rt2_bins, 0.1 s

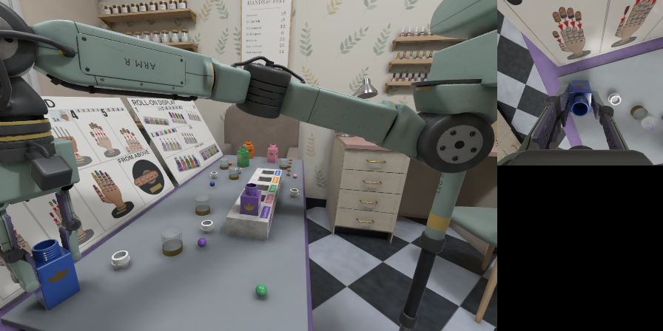R 793 332 68, 0 0 -100, -27 -96 0, 35. Base. Camera 497 505 263, 21 -94 -28, -97 -22 1

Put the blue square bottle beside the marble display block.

0 127 127 135 128 128 128 255 128 128 128
